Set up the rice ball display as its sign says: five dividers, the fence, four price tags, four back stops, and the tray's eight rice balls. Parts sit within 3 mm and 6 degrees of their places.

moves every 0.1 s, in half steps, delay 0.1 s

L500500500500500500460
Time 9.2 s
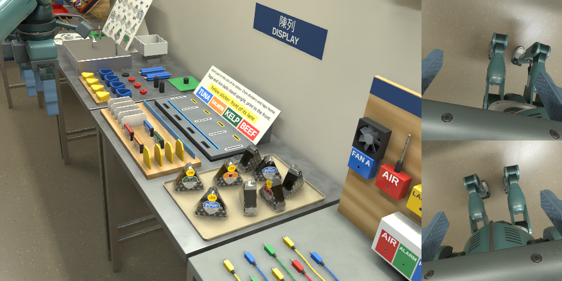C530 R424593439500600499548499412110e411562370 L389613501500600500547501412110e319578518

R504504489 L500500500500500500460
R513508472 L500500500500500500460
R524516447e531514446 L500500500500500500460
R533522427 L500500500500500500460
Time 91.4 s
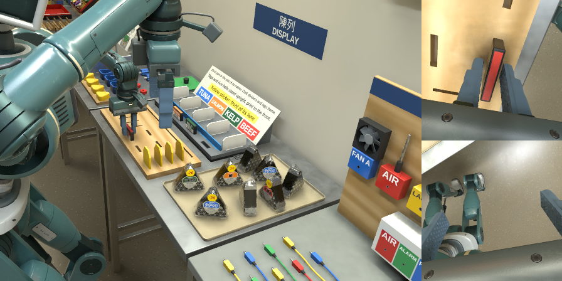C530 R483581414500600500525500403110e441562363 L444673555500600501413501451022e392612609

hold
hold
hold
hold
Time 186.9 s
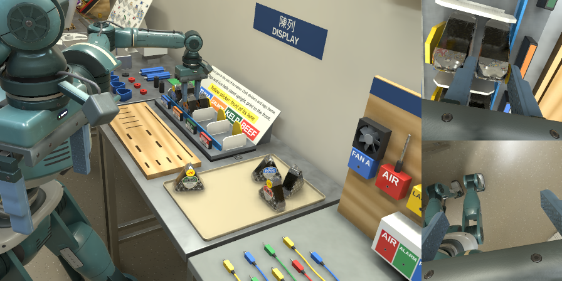C530 R459581351500600500474500403110e397562328 L492659598500600500413500450038e419602580

L499462498
L499458508
L496462534
L495474561
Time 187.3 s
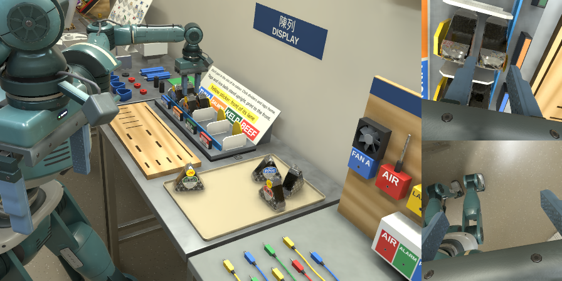C530 R459581351500600500474500403110e397562328 L492651599500600500413500450038e420601580

L492490589
L491504600
L490512593
L492516573
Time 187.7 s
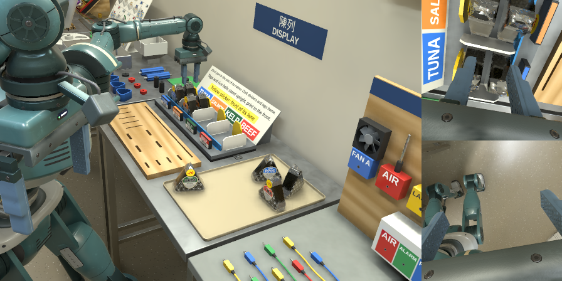C530 R459581351500600500474500403110e397562328 L490649617500600499413500450038e426600581

L496516549
L497514528
L497508513
hold
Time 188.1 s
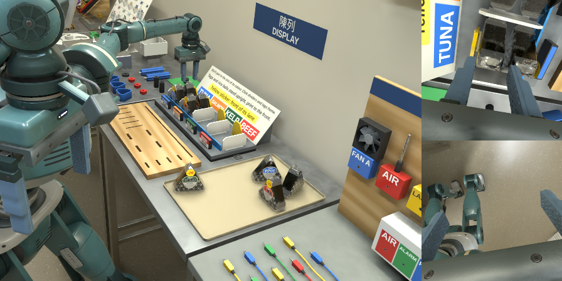C530 R459581351500600500474500403110e397562328 L489652627500600499413500450038e430601581

hold
L503504500500502500500
L503510500
L503512497
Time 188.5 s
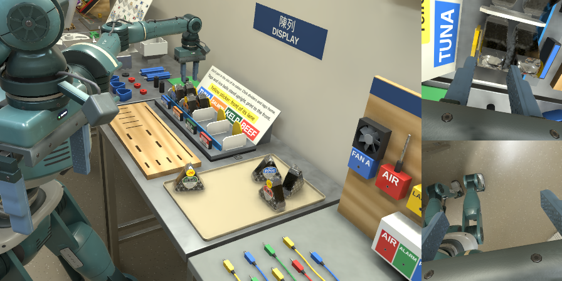C530 R459581351500600500474500403110e397562328 L490653627500600499413500451038e431601581

L502510499
L500508500
L500508500
hold
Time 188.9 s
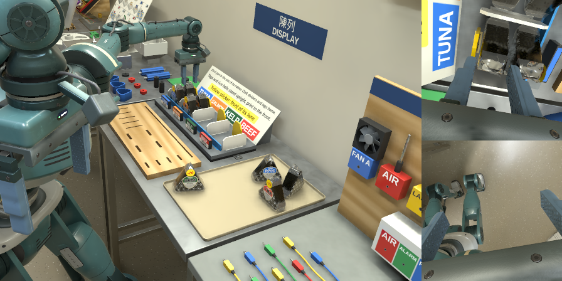C530 R459581351500600500474500403110e397562328 L490655627501600499413500451038e431601581

hold
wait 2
L498504501
L498506501
hold
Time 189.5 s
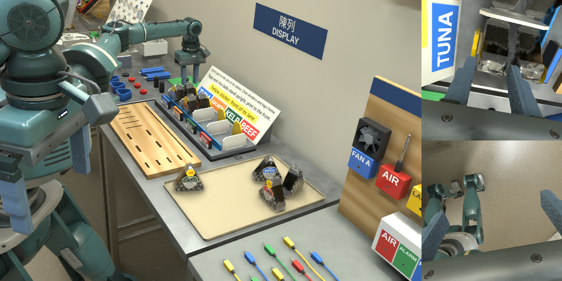C530 R459581351500600500474500403110e397562328 L490656627500600499413500451038e430601581

L500506500
L500510500
L500512500
L502512499
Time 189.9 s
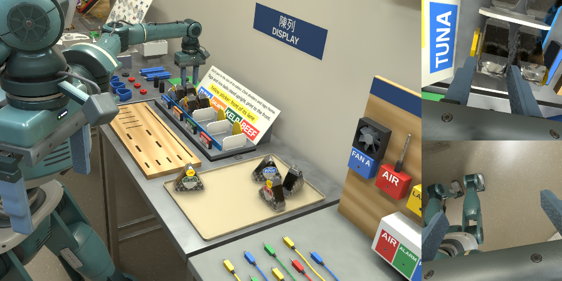C530 R459581351500600500474500403110e397562328 L490658627500600499413500451038e430601581

L502510499
L500506500
hold
hold
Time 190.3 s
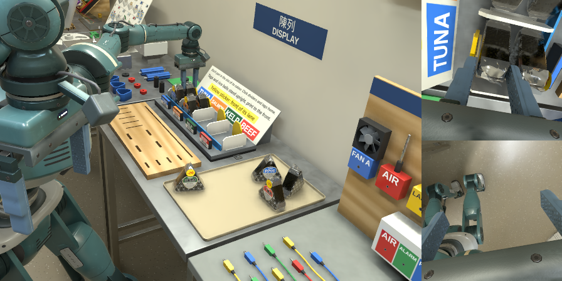C530 R459581351500600500474500403110e397562328 L490660627501600499413500451038e431602581

L500500500500500500497
hold
L500500500500500500497
hold
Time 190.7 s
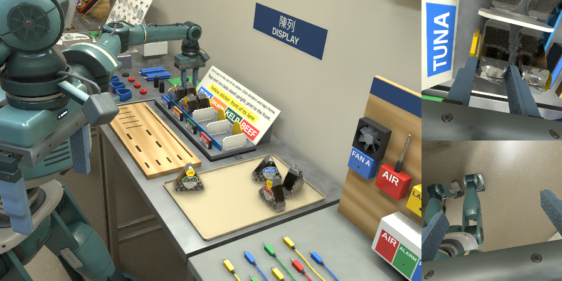C530 R459581351500600500474500403110e397562328 L490660627501600499413500451035e430602581

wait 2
L500480500
L500456500e501504502
L500424500e506498501
L502404499
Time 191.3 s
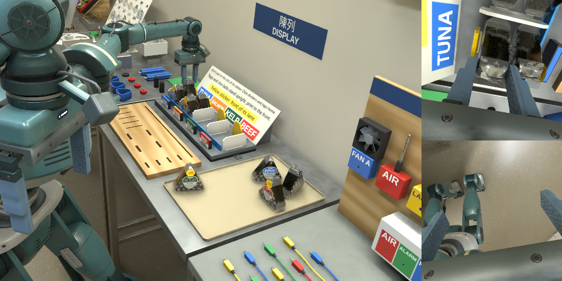C530 R459581351500600500474499403110e397562328 L490651627501600499413500451035e431602581

L502406493501494502500
L507424487500484500500
L516452472500464500500
L523474461500448500500
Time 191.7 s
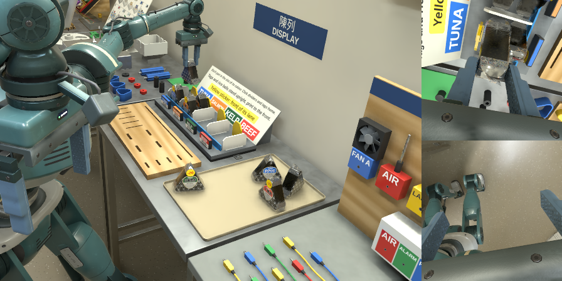C530 R459581351500600500474500403110e397562328 L491635624500600499420500440035e433599581

L526488453500440500500
L528494452500436500500
L527498450500434500500
L528498449499434498500
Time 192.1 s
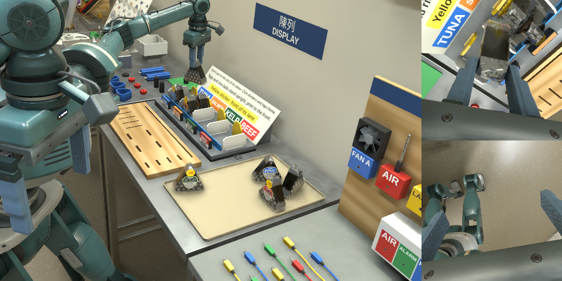C530 R459581351500600500474500403110e397562328 L497633614500600500455500411035e433600581

L529500451499436498500
L528502452498436501500
L527504450498434501500
L527504450500434500500
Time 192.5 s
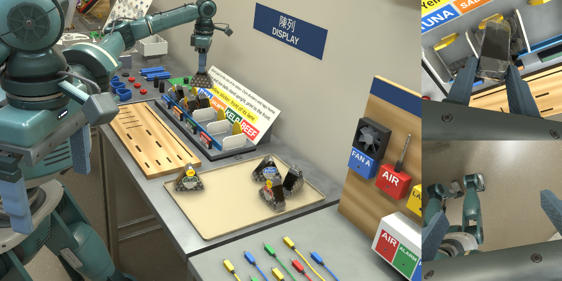C530 R459581351500600500474500403110e397562328 L503633603500600499501499400035e435600581

L529504451500436500500e514506499
L529504451500436500500e517510499
L528504452500434500500
L527504450499434498500
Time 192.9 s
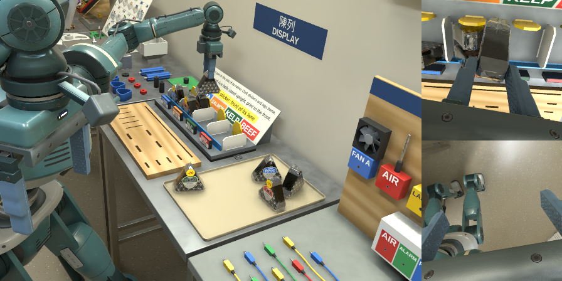C530 R459581351500600500474500403110e397562328 L509634593500600500546500411035e438601581

L527506450499434498500
L528508452500434500500
L529508451500436500500
L528508449500436500500
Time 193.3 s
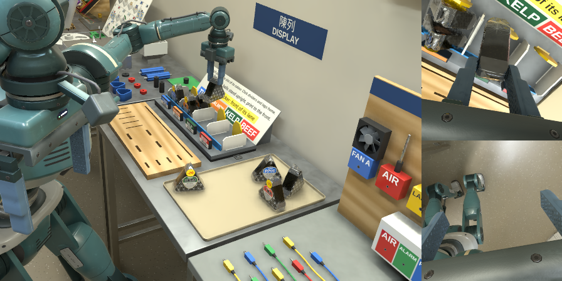C530 R459581351500600500474500403110e397562328 L515636582500600500582500443035e442601580

L527508450499436498500
L528508452499434498500
L528510452500434500500
L528510452500436500500
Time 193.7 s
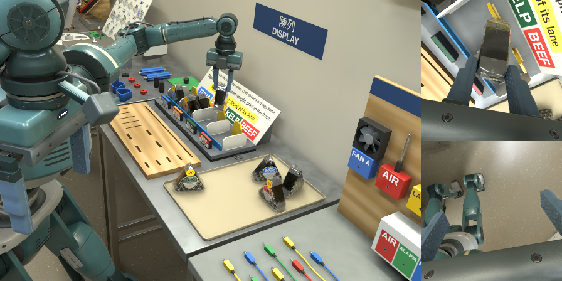C530 R459581351500600500474500403110e397562328 L521638570500600500600500492035e448602579

L528512452500436500500
L527512450500436500500
L523512456500442500500
L520512464499452498500
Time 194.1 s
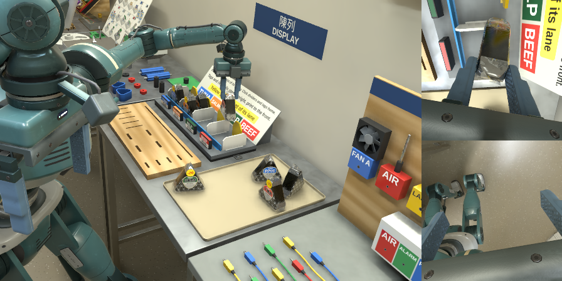C530 R459581351500600500474500403110e397562328 L526641562500600500595500531035e455603577

L514512476499466498500
L510510484500478500500
hold
L500500497500496500500
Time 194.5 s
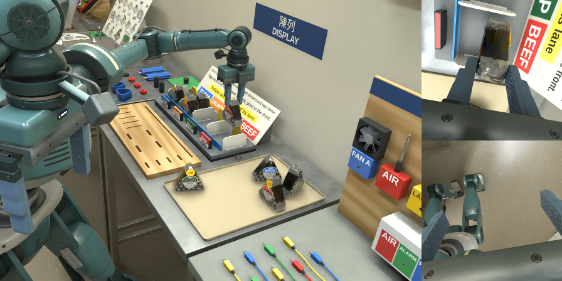C530 R459581351500600500474500403110e397562328 L528643558500600500588500548035e458604576

hold
hold
L500510500
L500522500
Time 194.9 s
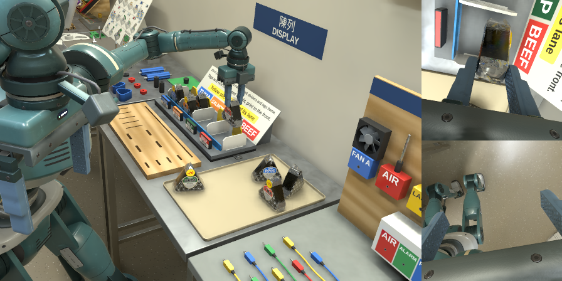C530 R459581351500600500474500403110e397562328 L528643558500600500588500548035e457604576

L498536501
L498546501
L501550502
L500546500
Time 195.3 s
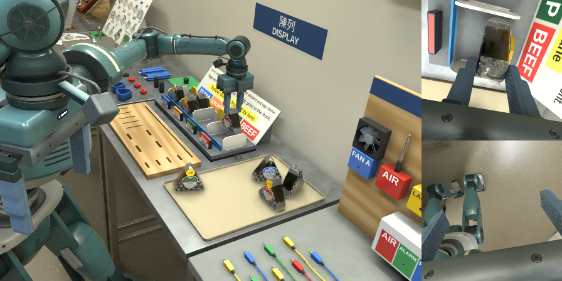C530 R459581351500600500474500403110e397562328 L528653558500600500588500548035e456604577

L500534500
L500526500
L500518500
L500510500
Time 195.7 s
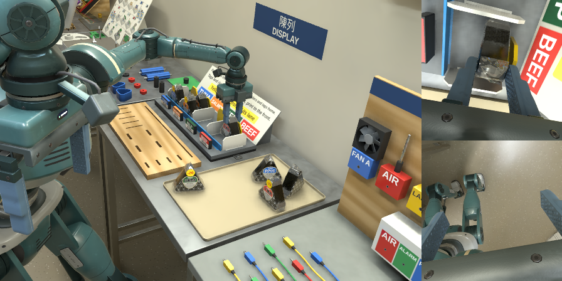C530 R459581351500600500474500403110e397562328 L528659558500600500588500548035e456604577

L500504500
hold
hold
L500500500
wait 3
L500500500500500500503
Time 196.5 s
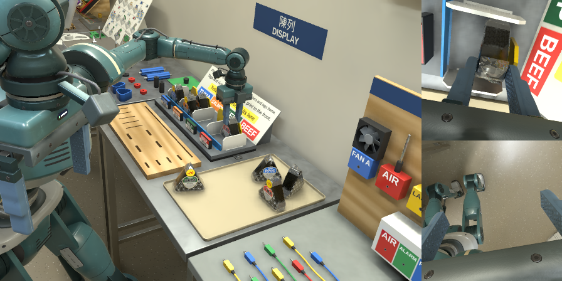C530 R459581351500600500474500403110e397562328 L528659558500600500588500548035e456604577

hold
hold
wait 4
L500488500
L500474500
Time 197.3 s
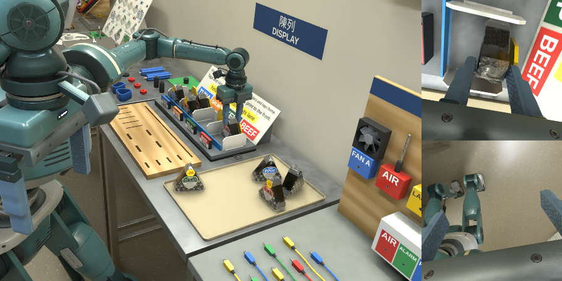C530 R459581351500600500474500403110e397562328 L528658558500600500588500548038e456604577

L502464490500510500500
L508464478500524500500
L514470463500542500500
L517478451500558500512
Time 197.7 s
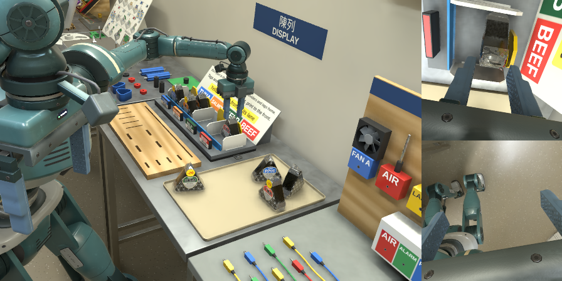C530 R459581351500600500474500403110e397562328 L529652555500600500593500538038e459605576

L519488444500566500500
L520492442500568500500
L520496442500566500500
L520498442500566500500
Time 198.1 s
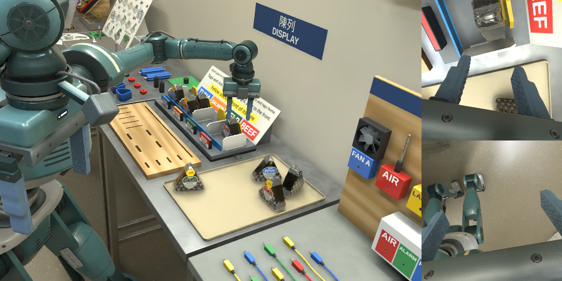C530 R459581351500600500474500403110e397562328 L534649542500600500599500484050e467607572

L520498442500568500500
L520500442500568500500
L520502442500568500500
L520502442500568500500e541500472
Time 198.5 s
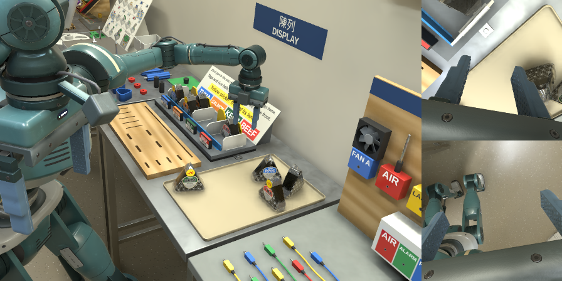C530 R459581351500600500474500403110e397562328 L538649531500600500583500444050e475609567

L520502442500568500500
L520504442500566500500
L520506442500566500500
L520506442500568500500
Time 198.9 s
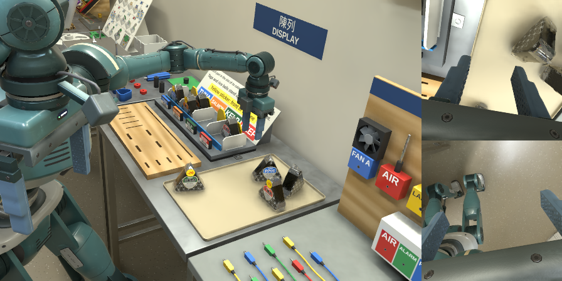C530 R459581351500600500474500403110e397562328 L542650518500600500546500411050e483610560

L519504441500568500500
L519506441500568500500
L520506442500568500500
L522508444500568500500
